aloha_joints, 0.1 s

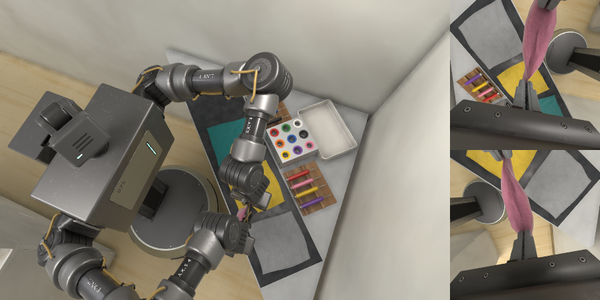R joints 122 9 -110 110 -66 24 100, 460 -69 1012, 0 -1 -100, 100 0 0, 2. L joints 118 10 -106 109 -71 23 99, 460 64 1011, 0 1 -100, -100 0 0, 3. Torso joints 692. Base. Camera 505 -116 1969, -18 31 -93, 92 39 -6
[2.065, 0.167, -1.844, 1.901, -1.241, 0.398, 1.734, 0.02, 2.123, 0.162, -1.927, 1.915, -1.148, 0.426, 1.742, 0.02, 0.692, 0.000, 0.000, 0.000]

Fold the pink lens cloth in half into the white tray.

[2.062, 0.169, -1.846, 1.904, -1.239, 0.393, 1.734, 0.03, 2.127, 0.157, -1.939, 1.913, -1.137, 0.427, 1.745, 0.03, 0.694, 0.000, 0.000, -0.042]
